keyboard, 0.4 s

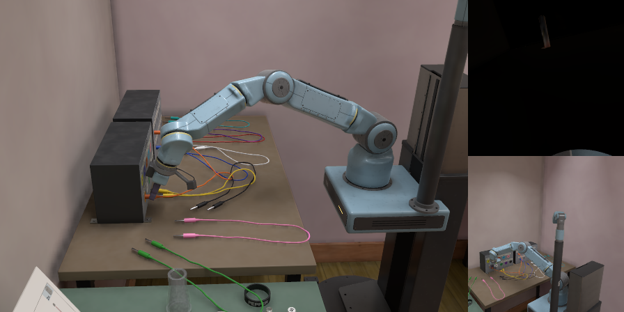R -226 687 1185, -39 92 -1, -4 0 100, 12. Base. Camera 748, 1 43 90, 100 -1 0

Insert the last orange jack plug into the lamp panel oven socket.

> d11 w1 z15
